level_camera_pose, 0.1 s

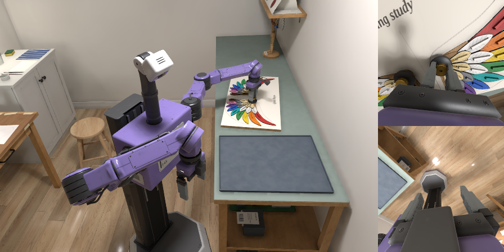R -35 741 674, 0 100 0, -56 0 -83, 94. L 341 989 1611, 0 100 0, -72 0 -70, 26. Base. Camera 1893, -4 59 81, 100 6 0
R491685418500600500444500417094 L585747653500600500428500430026 B500500500

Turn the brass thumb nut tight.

L585747653500600500401500485022
